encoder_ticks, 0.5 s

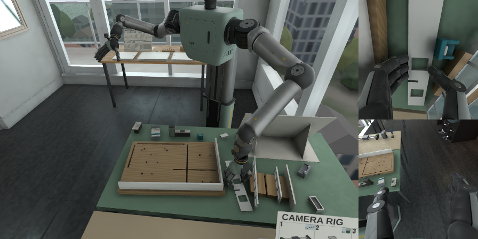R joints -50 53 77 105 -76 23 137, 381 -563 387, 72 41 -57, 50 -87 0, 126, tips 0 -75 145, 23 74 147, 0 74 147, -23 74 147. L joints 68 65 -111 89 -49 -9 68, 411 459 20, -2 2 -100, -72 70 2, 40, tips 0 29 144, 23 -28 146, 0 -28 146, -23 -28 146. Torso joints 930. Base. Camera 1057 698 868, -59 -55 -59, -67 74 -3
1478,2652,2921,3241,1182,2313,3606,126,0,-75,145,23,74,147,0,74,147,-23,74,147,2817,2793,784,3057,1487,1948,2819,40,0,29,144,23,-28,146,0,-28,146,-23,-28,146,930,0,0,2048

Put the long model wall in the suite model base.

1478,2653,2921,3242,1182,2313,3607,126,0,-75,145,23,74,147,0,74,147,-23,74,147,2816,2793,785,3056,1488,1950,2817,20,0,22,144,23,-22,146,0,-23,146,-23,-23,146,930,0,0,2048
